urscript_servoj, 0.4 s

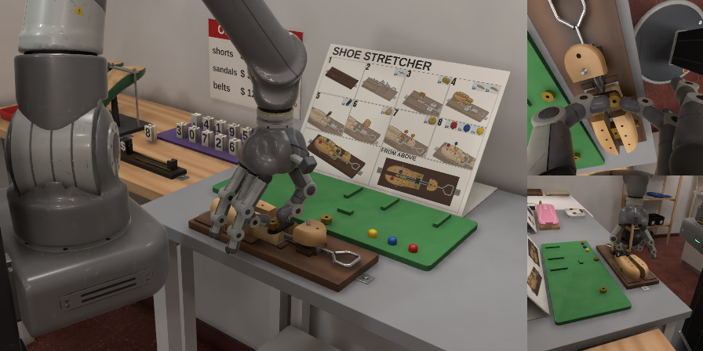R joints -58 17 -57 138 16 41 154, 407 32 56, 0 1 -100, -100 7 0, 13, tips 0 -20 158, 30 95 176, 0 16 160, -30 95 176. Torso joints 744. Camera -159 -745 547, 53 75 -39, 82 -57 1
servoj([-1.0118, 0.3045, -0.9925, 2.4038, 0.2723, 0.7203, 2.6856])
rq_move(233)
set_thumb([0.000, -0.020, 0.158])
set_index([0.030, 0.095, 0.176])
set_middle([0.000, 0.016, 0.160])
set_ring([-0.030, 0.095, 0.176])
set_torso([0.744])

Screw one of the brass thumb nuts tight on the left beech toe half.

servoj([-1.1113, 0.3697, -1.1028, 2.4025, 0.3697, 0.7511, 2.8467])
rq_move(230)
set_thumb([0.000, -0.022, 0.157])
set_index([0.030, 0.094, 0.176])
set_middle([0.000, 0.018, 0.160])
